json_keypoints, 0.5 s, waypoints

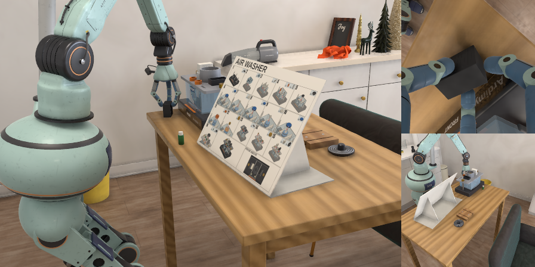R 326 310 51, 0 0 -100, 99 11 0, 39, tips 0 -26 146, 25 14 146, -24 14 146. Base. Camera -34 -1283 496, 28 90 -34, 95 -31 -4
{"arm": {"points": [325.4, 310.3, 170.9, 296.8, 306.8, 50.8, 355.0, 313.5, 51.0], "thumb": [0.0, -25.9, 146.4], "index": [24.8, 14.2, 146.1], "middle": [-23.7, 13.7, 146.4]}, "base": [0.0, 0.0, 0.000]}

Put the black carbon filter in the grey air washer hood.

{"arm": {"points": [325.4, 310.3, 170.9, 300.9, 307.3, 50.8, 350.9, 313.1, 51.0], "thumb": [0.0, -20.2, 145.9], "index": [20.7, 12.4, 146.2], "middle": [-18.8, 11.0, 145.4]}}
